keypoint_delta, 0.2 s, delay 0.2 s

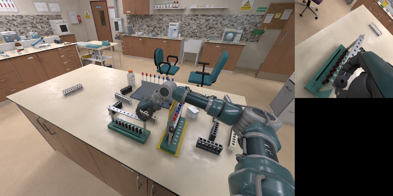R -16 470 468, 0 100 0, -95 0 32, 23, tips 15 28 124, 23 66 125, 6 66 124, -10 40 64, -21 40 57. Base. Head -29 35. Camera 657, 0 58 81, 100 0 0

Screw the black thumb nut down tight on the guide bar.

R499500501481500497521500502t502512497i500495499m500496499r500500495l500500497 B500500500 E501499
